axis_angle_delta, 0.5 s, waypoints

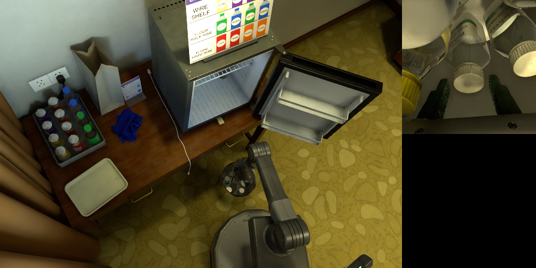R 498 135 160, 12 37 -92, -95 31 0, 51. Base. Camera -70 536 2343, 38 -10 -92, -6 -99 9

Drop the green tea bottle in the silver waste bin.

position: -0.4 0.5 20.3; rotation: 0.74 -0.24 -0.62 3.8
base: 0.0 0.0 0.0
